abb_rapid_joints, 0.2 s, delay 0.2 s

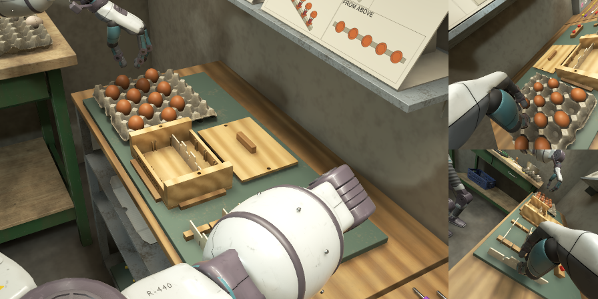R joints 109 67 -90 82 124 -71 -80, 710 -440 88, 0 0 -100, 6 100 0, 12, tips 22 42 154, 30 75 155, 6 74 154. L joints 95 60 -61 103 72 -64 13, 780 292 174, 0 0 -100, -89 46 0, 19, tips 21 -39 153, 29 -78 155, 5 -78 154. Torso joints 418. Base. Camera 258 -919 801, 47 66 -58, 83 -56 2
T_ROB_R: MoveAbsJ [109.0,66.8,-89.6,81.9,124.2,-71.4,-80.4], vmax, fine, tool0;
T_ROB_R: g_MoveTo 11.8;
T_ROB_R: Set_thumb [21.7,42.4,153.5];
T_ROB_R: Set_index [29.6,74.7,154.5];
T_ROB_R: Set_middle [6.0,74.4,154.2];
T_ROB_L: MoveAbsJ [94.7,60.1,-61.1,102.9,72.3,-63.7,12.9], vmax, fine, tool0;
T_ROB_L: g_MoveTo 18.8;
T_ROB_L: Set_thumb [21.3,-38.7,153.0];
T_ROB_L: Set_index [29.3,-77.9,154.8];
T_ROB_L: Set_middle [5.4,-77.9,154.4];
Set_torso [417.7];
Set_base [0.0,0.0,0.0];

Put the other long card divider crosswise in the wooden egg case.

T_ROB_R: MoveAbsJ [107.4,66.0,-90.9,80.9,124.2,-69.4,-82.1], vmax, fine, tool0;
T_ROB_R: g_MoveTo 0.4;
T_ROB_R: Set_thumb [21.8,50.3,153.6];
T_ROB_R: Set_index [29.6,66.7,154.6];
T_ROB_R: Set_middle [6.0,67.6,154.3];
T_ROB_L: MoveAbsJ [94.7,60.1,-61.2,102.9,72.3,-63.6,12.9], vmax, fine, tool0;
T_ROB_L: g_MoveTo 19.2;
T_ROB_L: Set_thumb [21.3,-38.5,153.1];
T_ROB_L: Set_index [29.2,-78.6,154.9];
Set_base [0.1,-0.1,0.0];
